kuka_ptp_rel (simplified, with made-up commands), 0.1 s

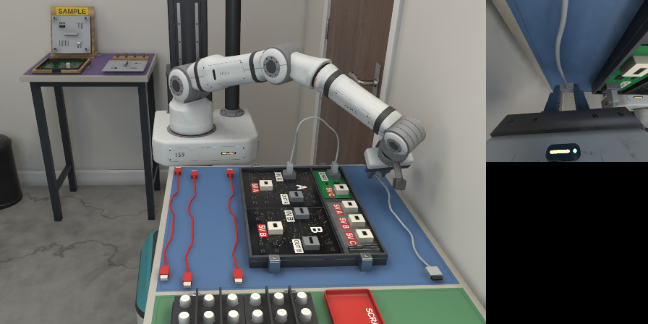R joints -39 65 45 28 100 35, 490 479 872, -65 6 -76, -1 -100 -8, 25. Torso joints 430. Base. Camera 1584 -25 1460, -89 12 -44, 12 99 2

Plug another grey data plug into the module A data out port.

PTP_REL {A1 0.49, A2 -3.69, A3 5.05, A4 -0.08, A5 -3.57, A6 -6.15}
GRIP(0.2)
